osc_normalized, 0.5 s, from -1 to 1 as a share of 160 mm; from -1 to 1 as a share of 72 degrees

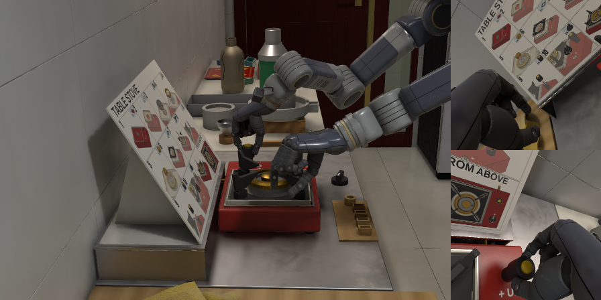R 563 36 110, 2 -2 -100, 85 -53 3, 15, tips 15 27 124, 16 69 125, 7 45 63, -10 43 56, -22 42 51. L 477 401 163, 43 21 -88, -90 4 -43, 9, tips 15 -30 125, 15 -64 126, 7 -44 74, -10 -40 66, -22 -39 59. Base. Camera 486 1432 605, 9 -94 -34, -100 -8 -3

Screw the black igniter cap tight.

[0.002, 0.001, -0.003, 0.001, 0.006, 0.281, 0.50, -0.009, -0.093, 0.013, -0.004, 0.089, 0.013, 0.000, -0.003, 0.016, 0.006, -0.009, 0.013, 0.000, 0.000, 0.000, 0.000, 0.000, 0.000, 0.000, 0.000, 0.000, 0.80, 0.000, 0.000, 0.000, 0.000, 0.000, 0.000, 0.000, 0.000, 0.000, 0.000, 0.000, 0.000, 0.000, 0.000, 0.000, 0.000, 0.000, 0.000]
